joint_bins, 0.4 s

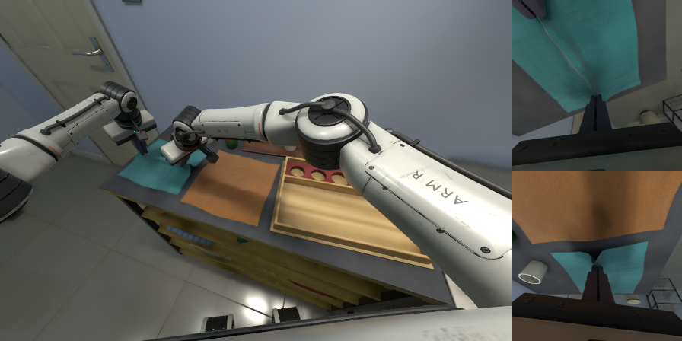R joints 91 -17 -113 45 -81 41 17, 604 215 37, 38 41 -83, -73 68 0, 2. L joints 77 30 -72 51 52 -82 -113, 684 378 36, 28 30 -91, -73 68 0, 2. Torso joints 283. Base. Camera 149 -7 470, 67 -6 -74, -9 -100 0

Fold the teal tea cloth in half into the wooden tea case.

161 137 148 140 142 156 125 6 160 128 129 131 138 97 119 6 129 128 128 128
